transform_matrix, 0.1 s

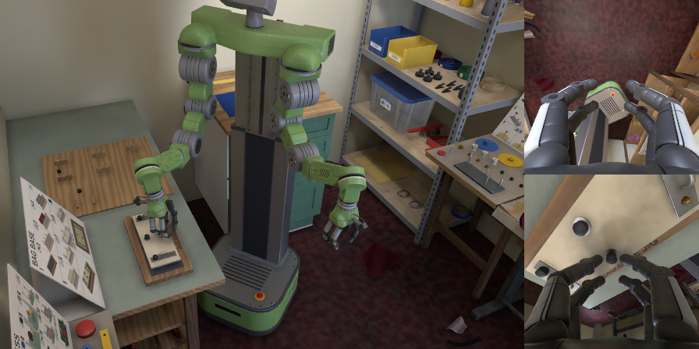R 500 -94 889, -3 17 -98, -99 -17 0, 24, tips 18 -20 147, 18 20 147, -18 18 146, -18 -18 146. L 326 472 944, 0 0 -100, 85 -52 0, 40, tips 18 28 147, 18 -28 146, -18 -28 146, -18 28 146. Base. Camera 1453 651 2031, -74 -31 -60, -41 91 4
right matrix: 0.170 -0.985 -0.031 0.500 -0.970 -0.172 0.173 -0.094 -0.176 0.001 -0.984 0.889; gripper: 0.024; thumb: 0.018 -0.020 0.147; index: 0.018 0.020 0.147; middle: -0.018 0.018 0.146; ring: -0.018 -0.018 0.146
left matrix: 0.524 0.852 0.004 0.326 0.852 -0.524 -0.001 0.472 0.001 0.004 -1.000 0.944; gripper: 0.040; thumb: 0.018 0.028 0.147; index: 0.018 -0.028 0.146; middle: -0.018 -0.028 0.146; ring: -0.018 0.028 0.146
base: 0.000 0.000 0.000

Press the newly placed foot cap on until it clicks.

right middle: -0.018 0.020 0.146; ring: -0.018 -0.020 0.146
left matrix: 0.524 0.852 0.004 0.326 0.852 -0.524 0.000 0.472 0.002 0.003 -1.000 0.944
